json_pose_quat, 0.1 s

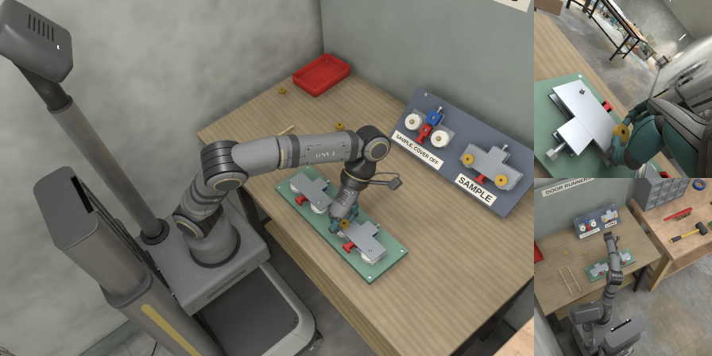R 315 -259 40, 0 0 -100, -100 -9 0, 12, tips 17 22 90, 14 56 92, 6 38 52. Base. Camera -17 -661 891, 25 59 -77, 80 -57 -17
{"arm": {"position": [0.315, -0.259, 0.040], "rotation": [0.000, 0.737, -0.676, 0.002], "gripper": 0.012, "thumb": [0.017, 0.022, 0.090], "index": [0.014, 0.056, 0.092], "middle": [0.006, 0.038, 0.052]}, "base": [0.000, 0.000, 0.000]}

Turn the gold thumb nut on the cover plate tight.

{"arm": {"position": [0.315, -0.261, 0.041], "rotation": [0.001, 0.848, -0.530, 0.000], "gripper": 0.015, "thumb": [0.016, 0.020, 0.090], "index": [0.014, 0.058, 0.092]}}
